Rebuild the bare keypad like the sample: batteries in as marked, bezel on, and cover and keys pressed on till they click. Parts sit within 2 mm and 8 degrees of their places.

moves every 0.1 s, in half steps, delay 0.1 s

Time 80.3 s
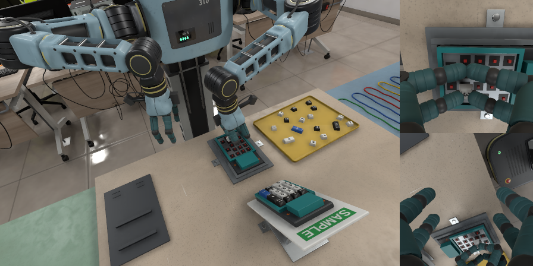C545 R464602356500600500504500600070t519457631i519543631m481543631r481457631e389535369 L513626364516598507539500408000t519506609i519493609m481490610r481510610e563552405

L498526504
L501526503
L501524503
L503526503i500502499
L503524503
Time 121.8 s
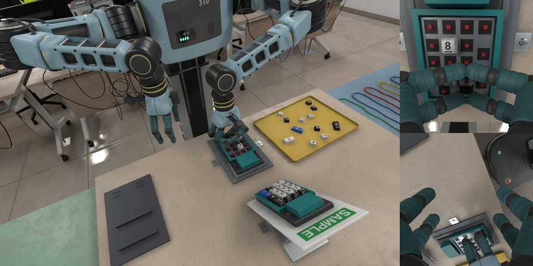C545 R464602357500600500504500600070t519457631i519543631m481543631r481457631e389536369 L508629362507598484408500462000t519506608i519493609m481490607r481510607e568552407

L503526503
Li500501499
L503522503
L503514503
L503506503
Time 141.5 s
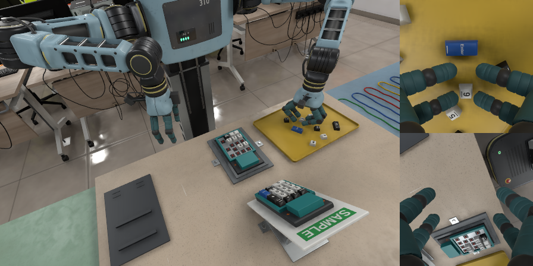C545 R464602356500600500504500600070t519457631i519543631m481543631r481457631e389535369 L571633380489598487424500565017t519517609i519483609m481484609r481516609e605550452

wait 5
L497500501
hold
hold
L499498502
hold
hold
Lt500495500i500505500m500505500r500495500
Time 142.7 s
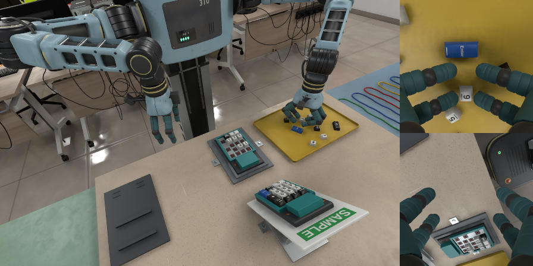C545 R464602356500600500504500600070t519457631i519543631m481543631r481457631e389535369 L571634379489599487424500565017t519517609i519483609m481484609r481516609e605550452

hold
Lt500495500i500505500
Lt500495500i500505500m500505500r500495500
Lt500495500i500505500m500505500r500495500
Lt500495500i500505500m500499500r500501500
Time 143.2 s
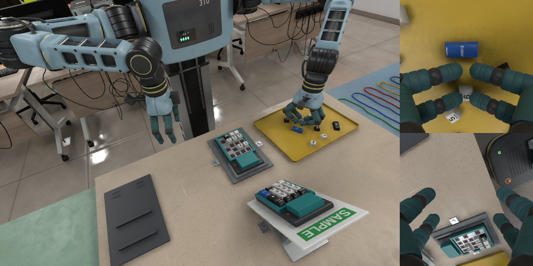C545 R464602356500600500504500600070t519457631i519543631m481543631r481457631e389535369 L571634379489599487424500565003t519509609i519490609m481489609r481511609e605550452

Lt500495500i500505500m500499500r500501500
Lt500501500i500500499m500502499r500498499
L499498502t500499498i500503497m500506497r500494497
L499492502t500500498i500501498m500504498r500496498
L497480501500498500500t500498499i500503498m500505498r500495498
L496464500500494500500t500499500i500501500m500503499r500497499
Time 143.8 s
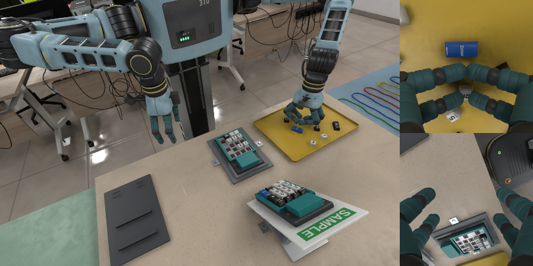C545 R464602356500600500504500600070t519457631i519543631m481543631r481457631e389535369 L571633379489599487424500565000t519507608i519493608m481490609r481510609e605549452

L491452496500486500500t500499500
L480450490500474500500t500500499
L471460481500458500500t500500499
L460476472500442500500
L452488469500432500500
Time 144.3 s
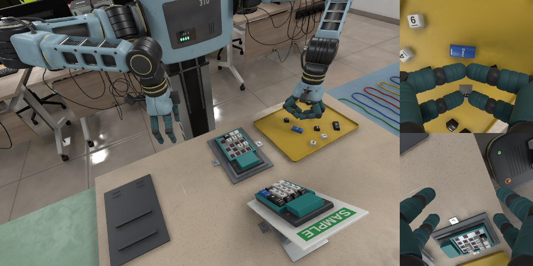C545 R464602356500600500504500600070t519457631i519543631m481543631r481457631e389535369 L568624377492599485413500550000t519507608i519493608m481490609r481510609e605547450

L449496468500424500500t500499500e479492441
L446498469498422499500e474492437
L446500469498420499500e471494436
L447500471498420499500e465498433
L447498471500418500500
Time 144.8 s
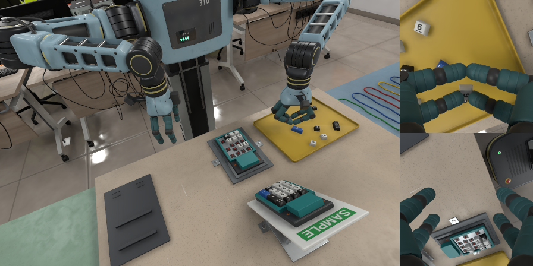C545 R464602356500600500504500600070t519457631i519543631m481543631r481457631e389535369 L557624370501599483400501496000t519507608i519493608m481490609r481510609e599546436

L446498473499418502500
L445498477497418501500
L446498479498420499500
L446498479498420499500
L443500480500420500500
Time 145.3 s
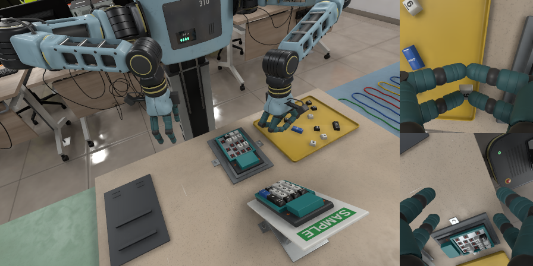C545 R464602356500600500504500600070t519457631i519543631m481543631r481457631e389535369 L546624364511599487420501440000t519507608i519493608m481490609r481510609e590547423

L441500482500420500500
L440500483500420500500
L440498483498420499500
L439498485498418499500
L437498484498420499500
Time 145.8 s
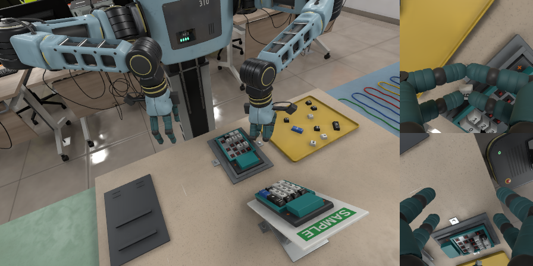C545 R464602356500600500504500600070t519457631i519543631m481543631r481457631e389535369 L535624360516599494463501407000t519507608i519493608m481490609r481510609e580549414

L437498484498420499500
L436502486498424499500e430512464
L443502487498432499500e436510471
L453502489497444501500e448508478
L466502494499460502500
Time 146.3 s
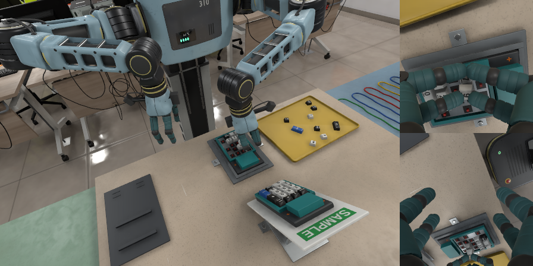C545 R464602356500600500504500600070t519457631i519543631m481543631r481457631e389535369 L520624356518598505524501403000t519507608i519493608m481490609r481510609e563552405

L481502499499476502500
L491502501499488502500
hold
hold
hold
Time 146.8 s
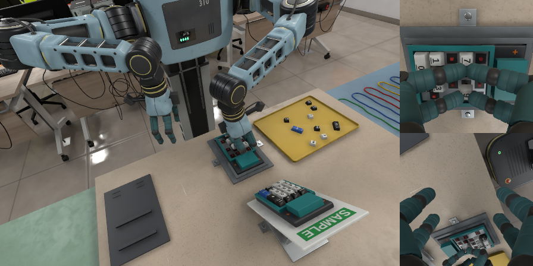C545 R464602356500600500504500600070t519457631i519543631m481543631r481457631e389535369 L516625355516599507538501408000t519507608i519493608m481490609r481510609e561553404

hold
hold
L503498503
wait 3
L503502503
L503506503
L503514503
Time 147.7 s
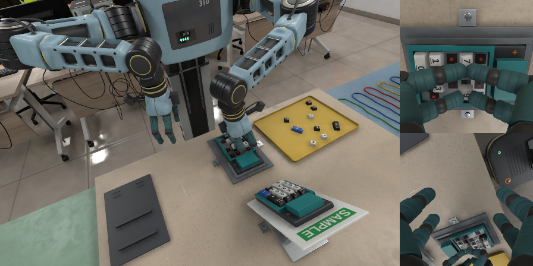C545 R464602356500600500504500600070t519457631i519543631m481543631r481457631e389535369 L517625355516599507538500408000t519507608i519493608m481490609r481510609e561553404

L501520503
L501526503
L501528503
L501526503
L501528503
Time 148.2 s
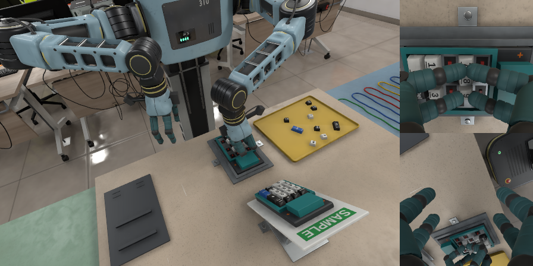C545 R464602356500600500504500600070t519457631i519543631m481543631r481457631e389535369 L517628355516599507538500408000t519507608i519493608m481490609r481510609e561555404

L501526503501500498500
L501526503
Lr500497501
L501522503
L501514503m500503502
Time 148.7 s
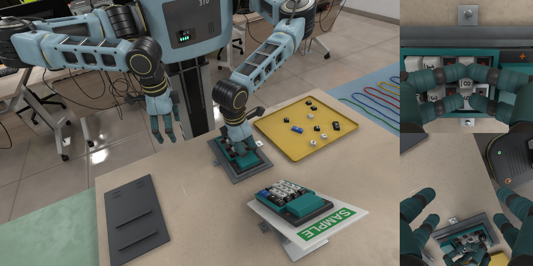C545 R464602357500600500504500600070t519457631i519543631m481543631r481457631e390535369 L517630355514599506538500408000t519507608i519493608m481489606r481510606e561556404

L501506503
L501500503
L501494503
hold
hold
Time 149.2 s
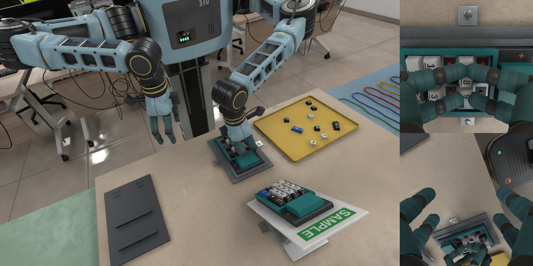C545 R464602356500600500504500600070t519457631i519543631m481543631r481457631e389535369 L517629355515599507538500408000t519507608i519493608m481489608r481510608e561555404

hold
hold
L501496503t500501500i500500499m500502499r500498499
L503492503t500504501i500496500m500499500r500502500
L507482503t500508501i500492501m500495500r500505500
L516474504500502500500t500509501i500491501m500494501r500507501
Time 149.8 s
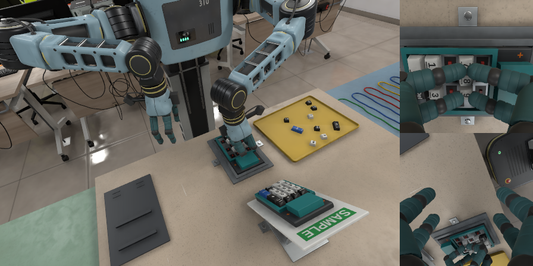C545 R464602356500600500504500600070t519457631i519543631m481543631r481457631e389535369 L517627355516598507538500408004t519510609i519490608m481489609r481511609e561554404

L536478507500506500500t500506500m500495500r500505500
L563484509500510500500m500497500r500503500
L595492512500512500500
L618496513500516500500
L633500514500518500500
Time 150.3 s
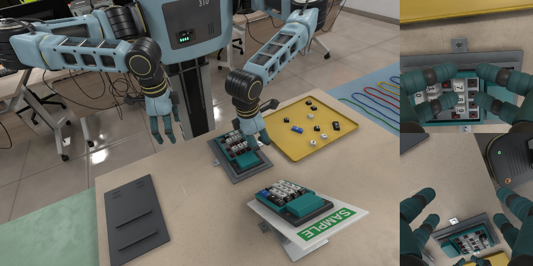C545 R464602356500600500504500600070t519457631i519543631m481543631r481457631e389535369 L531624357516599505531500405017t519516609i519483609m481484609r481516609e572551409

L639500515501520498500
L640500518501518498500
L638498517501518498500
L638498517500518500500
L639500515500520500500
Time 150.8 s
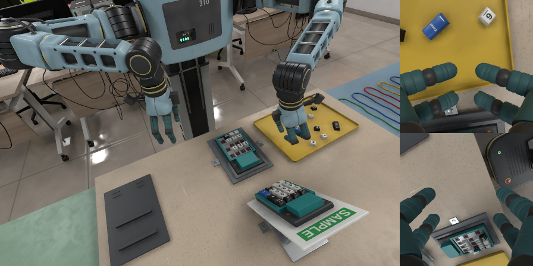C545 R464602356500600500504500600070t519457631i519543631m481543631r481457631e389535369 L561624360517599503518500402017t519516609i519483609m481484609r481517609e589550422

L636504516500520500500
L628508515501518498500
L608520513501514498500
L582532511501510498500
L552540506
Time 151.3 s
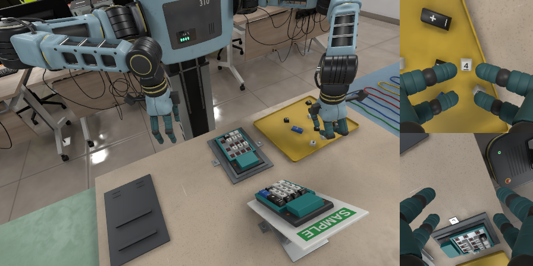C545 R464602356500600500504500600070t519457631i519543631m481543631r481457631e389535369 L587627362517599502505501400017t519516609i519483609m481484609r481517609e597551432

L524540504498504499500
L510530502
L501520503
hold
hold
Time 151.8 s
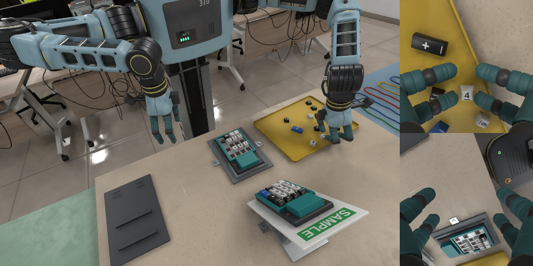C545 R464602356500600500504500600070t519457631i519543631m481543631r481457631e389535369 L590634362517599501504500400017t519516609i519483609m481484609r481517609e597554433

L499500502
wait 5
L497498501
hold
hold
hold
Lt500495500i500505500m500505500r500495500
hold
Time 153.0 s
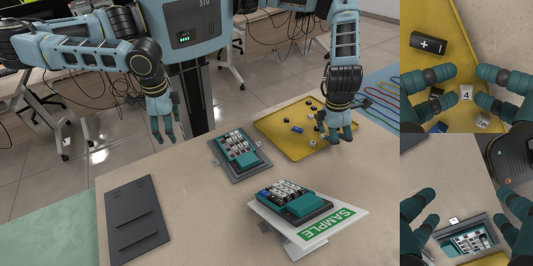C545 R464602356500600500504500600070t519457631i519543631m481543631r481457631e389535369 L590634362517598501504500400017t519516609i519483609m481484609r481517609e597554432

Lt500495500i500505500m500505500r500495500
Lt500495500i500505500m500505500r500495500
Lt500495500i500505500m500505500r500495500
Lt500495500i500505500m500501500r500500499
Lt500495500i500505500m500500499r500501500
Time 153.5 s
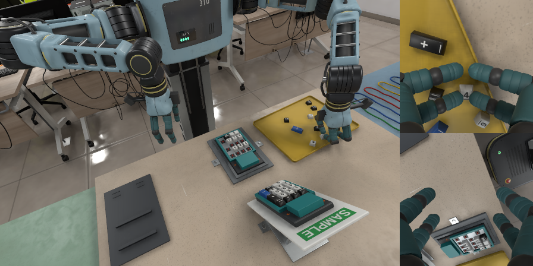C545 R464602356500600500504500600070t519457631i519543631m481543631r481457631e389535369 L590634362517599501504500400001t519508609i519491609m481489610r481511610e597554432

L501496503t500499499i500502498m500503498r500497498
L499490502t500499498i500503497m500505497r500495498e498490495
L497472503501502498500t500499498i500502497m500505498
L490456502501504498500
L478450500500510500500i500502499
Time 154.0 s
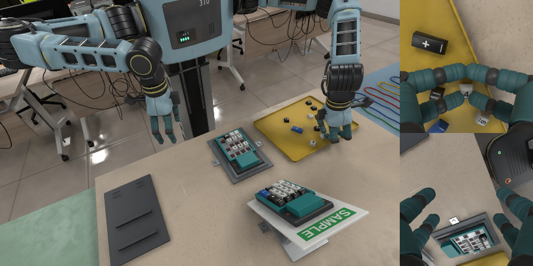C545 R464602356500600500504500600070t519457631i519543631m481543631r481457631e389535369 L589631362518598501503500400000t519506608i519493608m481490609r481510609e597551433

L466454499500518500500m500504498
L447468497500528500500
L432482496500536500500
L422494495500540500500r500496498
L416498493502544501500
